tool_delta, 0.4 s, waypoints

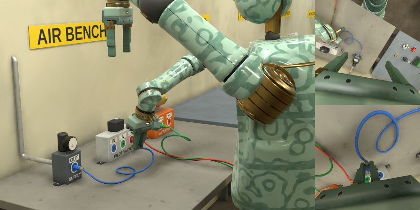R -76 498 1588, -21 94 25, -73 2 -68, 14. L -110 130 1324, 0 100 0, -28 0 -96, 110. Base. Camera 1434, 0 22 98, 100 1 0

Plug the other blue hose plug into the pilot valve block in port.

R473514529490500473486 L500500500 B500500500
